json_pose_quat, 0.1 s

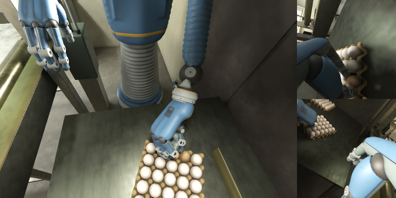R 590 -363 1153, 0 0 -100, 100 0 0, 154, tips 26 -17 196, 37 167 199, 7 168 200, -22 168 194. L 983 18 917, 55 25 -80, -37 93 3, 17, tips 27 -45 198, 28 -104 200, 12 -72 101, -19 -69 90. Camera 1119 -128 1481, -59 13 -80, 17 99 3
{"right": {"position": [0.590, -0.363, 1.153], "rotation": [0.002, -0.707, -0.707, 0.000], "gripper": 0.154, "thumb": [0.026, -0.017, 0.196], "index": [0.037, 0.167, 0.199], "middle": [0.007, 0.168, 0.200], "ring": [-0.022, 0.168, 0.194]}, "left": {"position": [0.983, 0.018, 0.917], "rotation": [0.309, -0.176, 0.932, 0.075], "gripper": 0.017, "thumb": [0.027, -0.045, 0.198], "index": [0.028, -0.104, 0.200], "middle": [0.012, -0.072, 0.101], "ring": [-0.019, -0.069, 0.090]}}

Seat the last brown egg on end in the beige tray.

{"left": {"position": [0.982, 0.017, 0.918], "rotation": [0.308, -0.174, 0.932, 0.076], "gripper": 0.020, "thumb": [0.027, -0.043, 0.198], "index": [0.028, -0.107, 0.200], "middle": [0.012, -0.072, 0.104], "ring": [-0.019, -0.066, 0.096]}}
